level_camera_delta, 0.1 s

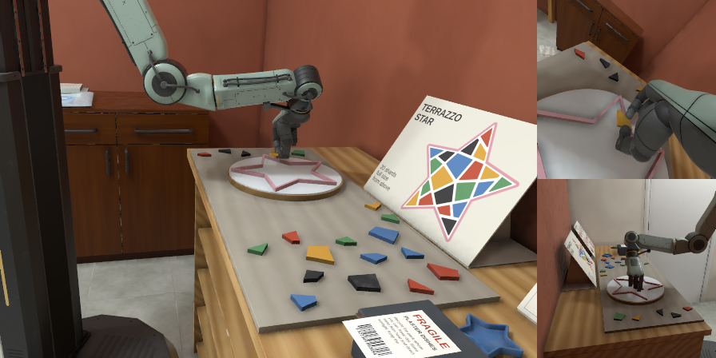R 61 356 1195, 0 100 -1, -19 1 98, 7, tips 23 36 129, 24 72 131, 8 54 76, -14 52 67. Base. Camera 409, 2 34 94, 100 -7 0

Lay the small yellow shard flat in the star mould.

R500501501501500500493t500504498i501495498m500499501r500500500 B500500500
